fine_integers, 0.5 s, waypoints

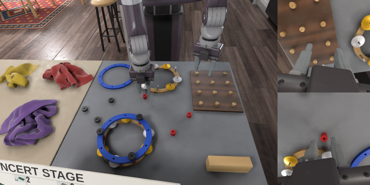R 483 -52 53, 0 1 -100, 2 -100 -1, 30. L 408 195 106, 0 0 -100, -42 -91 0, 49. Base. Camera 1015 57 592, -68 -17 -71, -14 98 -10
48251,-5152,5306,-31349,-241,1,3025,40758,19460,10612,-30681,6690,25,4904,0,0,0

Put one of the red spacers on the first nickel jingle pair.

48219,-5238,1695,-31352,-243,8,3025,40756,19441,10609,-30683,6694,22,4904,-21,-16,-1
